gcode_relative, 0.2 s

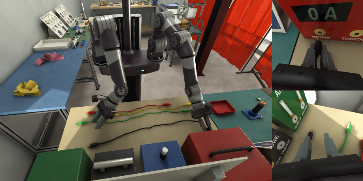R 499 -214 975, 32 -63 -70, -88 -47 2, 36. L 574 365 920, 73 23 -64, 4 -95 -30, 19. Base. Camera 881 -59 1538, -73 9 -68, 13 99 0

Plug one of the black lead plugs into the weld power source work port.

T2 G91 G1 X2.0 Y0.7 Z-2.1 A0.2 B0.0 C-1.0 S9.8
